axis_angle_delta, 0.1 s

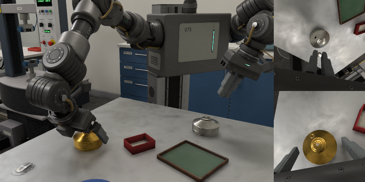R 408 -587 34, -41 46 -79, 75 66 0, 110. L 504 -178 134, -29 -30 -91, -26 -89 38, 11. Base. Camera 1075 -723 374, -87 39 -30, 41 91 -1

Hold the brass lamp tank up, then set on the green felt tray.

right position: -0.5 0.4 -0.9; rotation: -0.36 -0.75 -0.55 0.1
left position: 0.0 0.0 0.0; gripper: 0.0
base: 0.0 0.0 0.0
